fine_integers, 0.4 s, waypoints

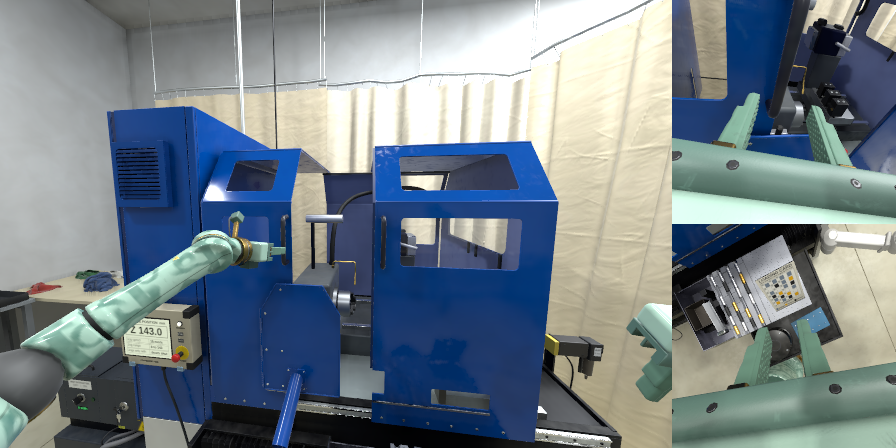R 486 -269 704, 41 1 -91, 0 -100 -1, 28. L 667 435 791, 98 -4 -18, -4 -100 0, 50. Base. Head 20 6. Camera 109 31 937, 93 34 -10, 34 -94 0
48552,-26863,70444,-30674,12,-6524,2786,66682,43536,79085,23928,-475,19918,5000,0,0,0,3501,1014

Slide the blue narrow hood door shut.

48526,-26833,70427,-30642,-220,-6585,2786,67446,43569,78942,23901,-442,19972,5000,-1,39,-4,3344,1095
